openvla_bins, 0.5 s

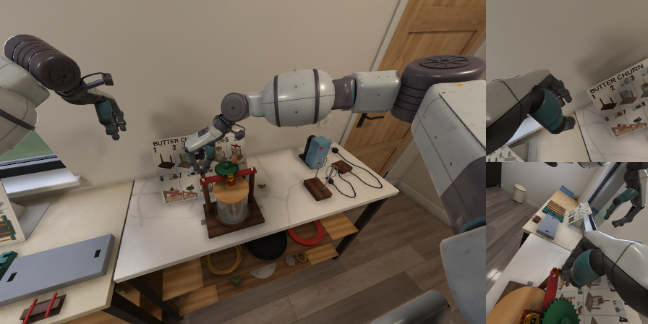R -149 23 626, -10 77 63, -99 1 -17, 0, tips 23 49 153, 26 67 155, 8 56 79. L -433 -108 598, 0 77 64, 33 60 -73, 36, tips 21 -30 153, 34 -86 155, 9 -86 154. Base. Head -18 40. Camera 678, 0 -77 -64

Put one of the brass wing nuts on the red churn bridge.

128 133 133 128 128 128 1 128 128 128 128 128 128 128 128 128 128 128 128 128 128 128 77 128 128 128 128 128 128 128 128 128 128 128 128 128 128
